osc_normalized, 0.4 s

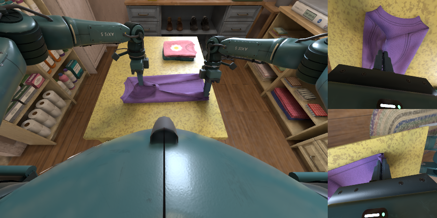R 492 -202 834, -39 1 -92, -92 -6 39, 4. L 536 111 866, -17 1 -99, 98 4 -17, 4. Base. Head 0 56. Camera 100 0 1281, 56 0 -83, 0 -100 0

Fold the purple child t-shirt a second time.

[0.011, 0.001, -0.026, 0.002, 0.042, 0.000, 0.99, 0.074, 0.005, -0.117, 0.000, 0.015, -0.001, 0.89, 0.000, 0.000, 0.000, 0.000, 0.000]
